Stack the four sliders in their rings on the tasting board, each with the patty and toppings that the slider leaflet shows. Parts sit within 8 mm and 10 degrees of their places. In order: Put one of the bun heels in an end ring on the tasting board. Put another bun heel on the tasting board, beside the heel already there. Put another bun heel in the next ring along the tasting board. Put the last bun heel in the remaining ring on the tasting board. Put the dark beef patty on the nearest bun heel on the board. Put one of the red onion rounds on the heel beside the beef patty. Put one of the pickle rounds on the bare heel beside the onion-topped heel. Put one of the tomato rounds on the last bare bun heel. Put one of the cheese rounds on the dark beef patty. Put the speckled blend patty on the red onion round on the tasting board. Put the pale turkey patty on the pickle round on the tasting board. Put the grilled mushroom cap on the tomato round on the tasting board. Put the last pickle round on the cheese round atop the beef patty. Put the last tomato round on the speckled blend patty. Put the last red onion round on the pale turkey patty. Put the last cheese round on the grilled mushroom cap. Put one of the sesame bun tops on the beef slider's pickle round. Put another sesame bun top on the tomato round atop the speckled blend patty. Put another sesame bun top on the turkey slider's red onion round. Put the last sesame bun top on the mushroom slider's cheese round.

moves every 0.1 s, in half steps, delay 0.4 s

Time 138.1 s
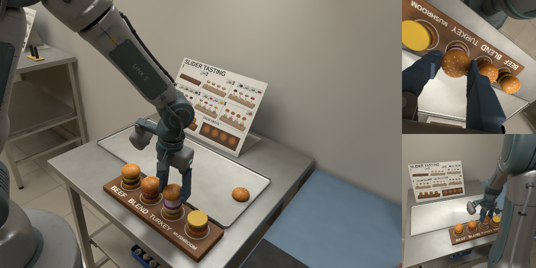C531 R486637397491599504410490543053e436502363

R500520500
R499518499
R499514499
R499508499501500499510
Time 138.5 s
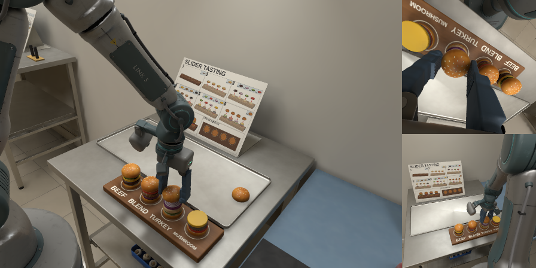C531 R486638397491599504410490543053e437502364

hold
R496498499
R496498499
R496498499
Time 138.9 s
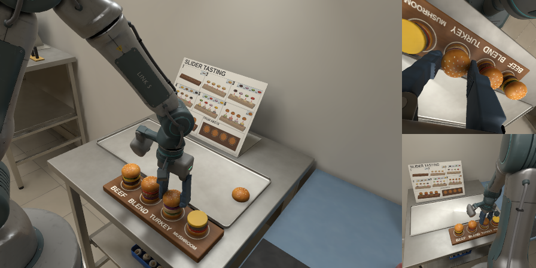C531 R486642397491599505410490543053e439504365

hold
hold
hold
hold
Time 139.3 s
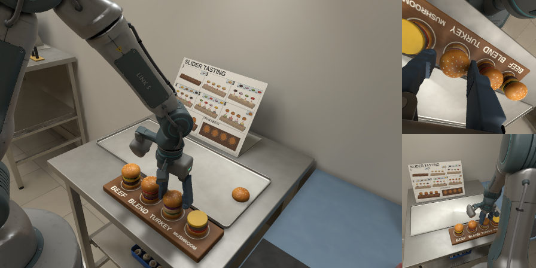C531 R486642397491599505410490543063e439504365

R499484499
R499468499500498500500
R504444499500490500500
R516432501500478500500
R544446510500466500500
R573472520499458501500
R596502529499452501500
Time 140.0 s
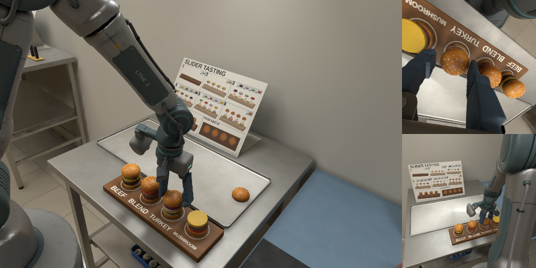C531 R486638397491599505410490542063e435502363

R605522532501450501500
R607532532500448500500
R609534530501448499500
R606536530501450499500
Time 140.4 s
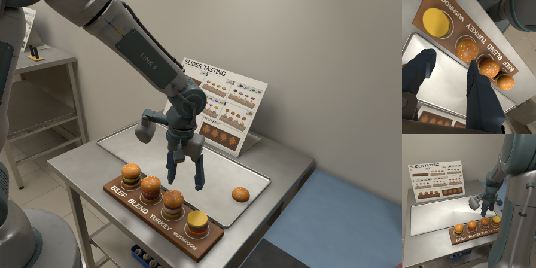C531 R498629401490599502402490517063e442505366

R600540527501452499500
R582546523500458497500
R561546516500464497500
R534538506501476496500
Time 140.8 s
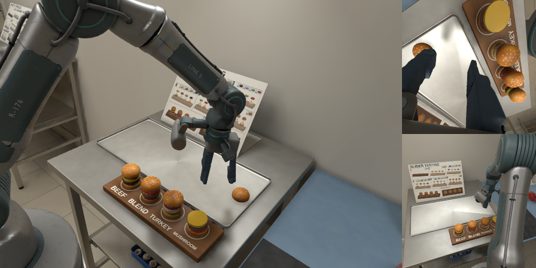C531 R523637409489599498404488475063e461518375

R514526500503486497500
R501512499501494499500
hold
R499498499
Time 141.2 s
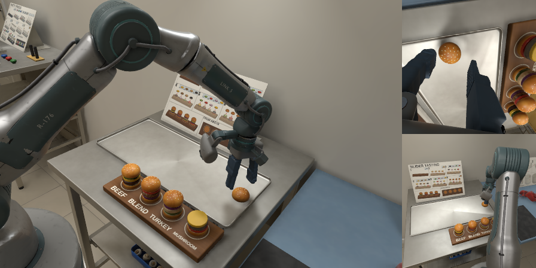C531 R537646413490599495413488452063e471531380

hold
R497498497
R497508497
R497522500
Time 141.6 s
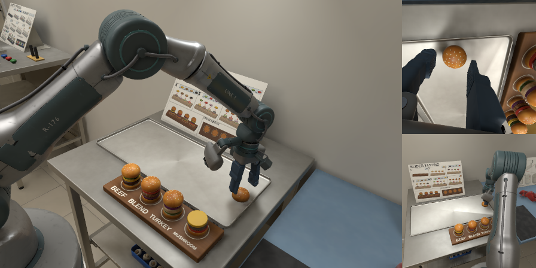C531 R538648413490599495415489448063e472532380

R497534500
R497536500
R499526499
R499516499500500497485
R500506500
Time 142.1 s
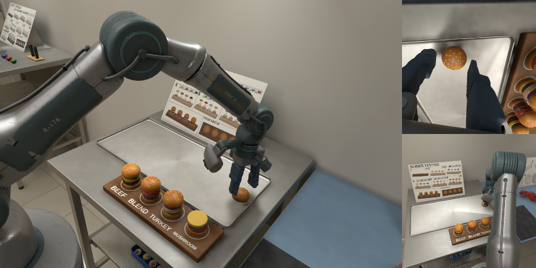C531 R538652413490599495415489449063e474534381

R500500500500500500500
R500496500
hold
hold
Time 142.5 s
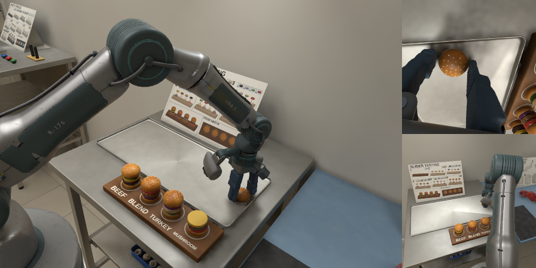C531 R538658413491599495415490449063e475536382

R499496499500500500493
R499496499500500500504
hold
hold
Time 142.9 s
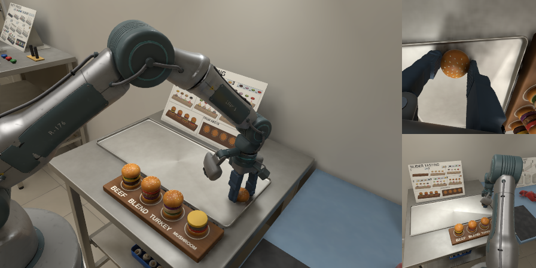C531 R538658413491599495415489449053e475536382

hold
hold
R496498499
hold
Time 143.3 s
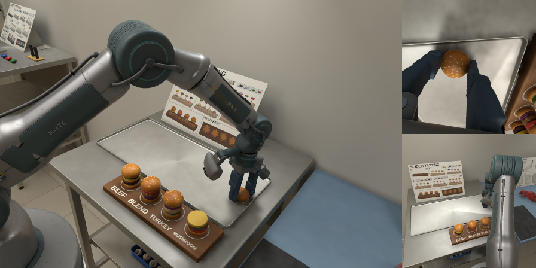C531 R538658413491599495415489449053e475536382

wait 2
R499482499
R496466496
R483444483
R466432466
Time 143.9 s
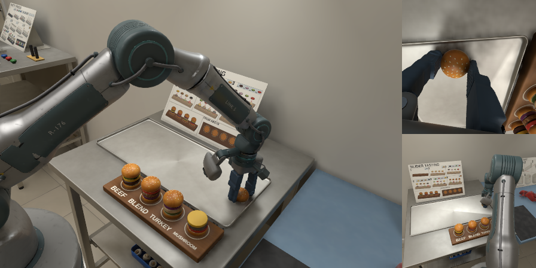C531 R538658413491599495415489449053e475536382

R448432445
R431444428
R421456418
R418464415
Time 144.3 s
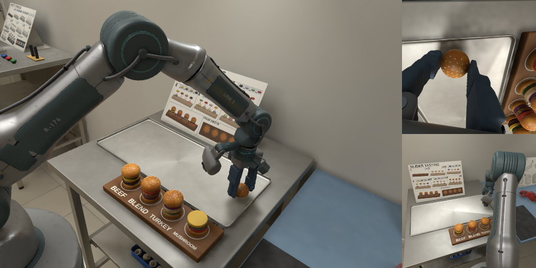C531 R535648410491599495415490449053e470529379

R418470415
R421474418
R431484428
R444494440
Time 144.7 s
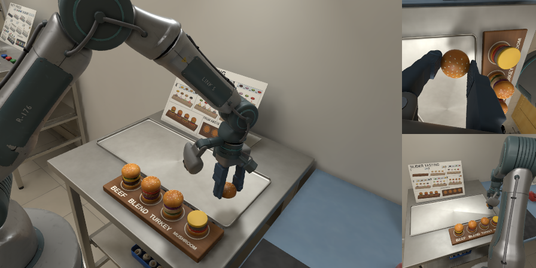C531 R520638394492600495415490449053e457514368

R463506463
R480512480
R492508491
hold
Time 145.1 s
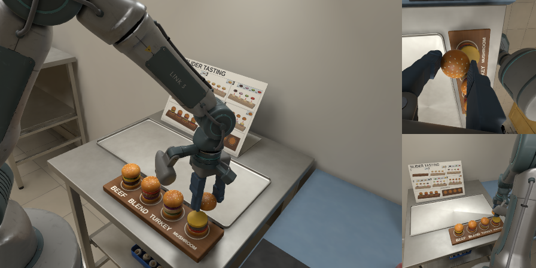C531 R505635378491599495415490449053e446505360

hold
hold
R499506499
R499514499
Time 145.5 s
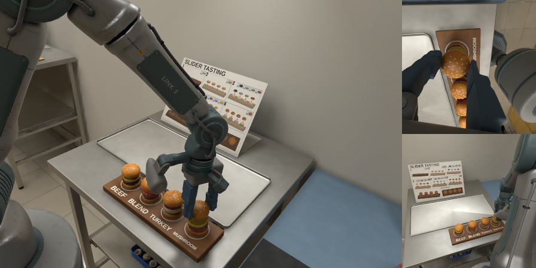C531 R504637376491599494415489449053e446505359

R499520499
R497518497
R497514497501500499500
R497508497501500499510
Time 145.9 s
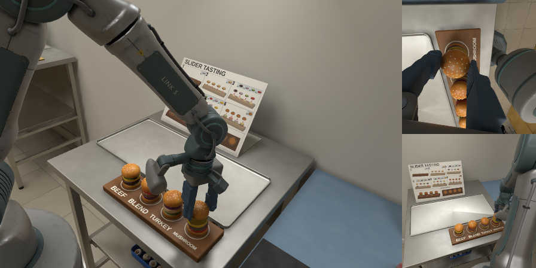C531 R504639376491599494415489449053e447506359

hold
R494498497
hold
hold
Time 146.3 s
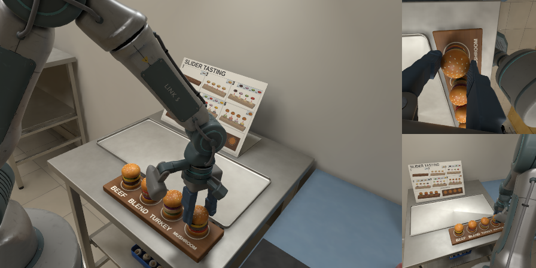C531 R504642376491599495415490449053e449507360

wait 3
R497482497
R497462497
R499432499
R499408499
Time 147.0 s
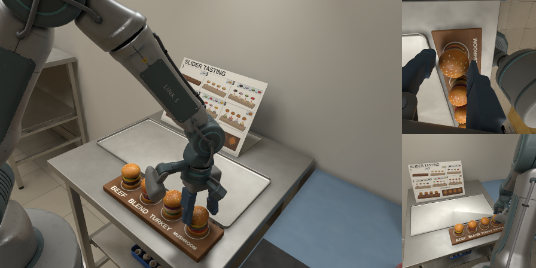C531 R504642376491599495415490449063e448507360

R499400499
R496410499
R499436499
R499460499
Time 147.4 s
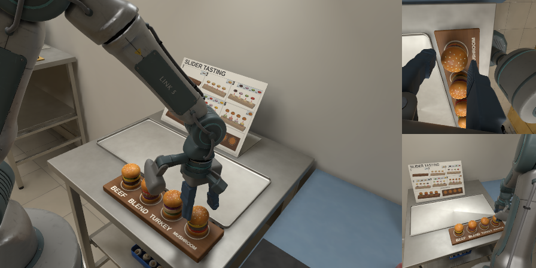C531 R504629376491600495415490449063e440502357

R499482499
hold
hold
hold
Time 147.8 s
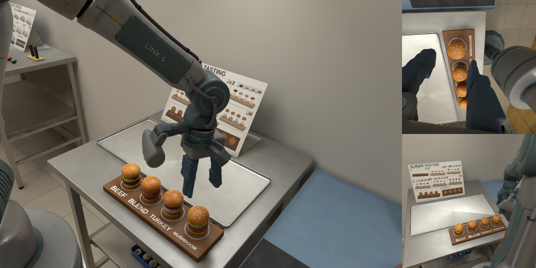C531 R504615376491600495415490449063e433499355

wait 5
R497496497
hold
hold
hold
hold
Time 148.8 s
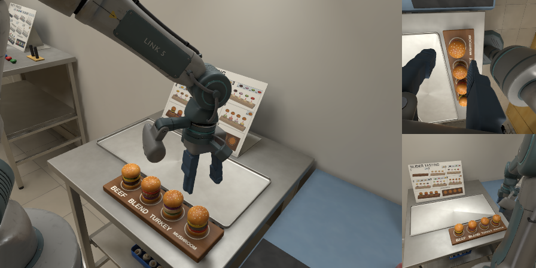C531 R503615376491599495415490449063e432499355

hold
hold
hold
hold
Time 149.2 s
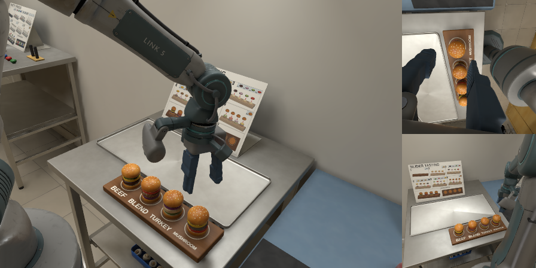C531 R503615376491599495415490449063e432499354

hold
hold
hold
hold
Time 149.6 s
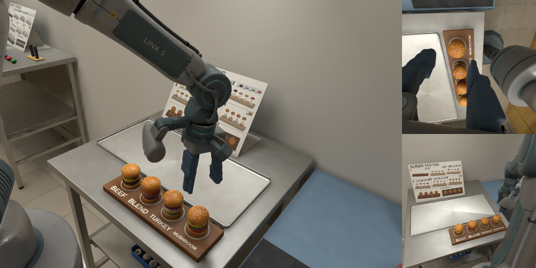C531 R503615376491599495415490449063e432499354

done
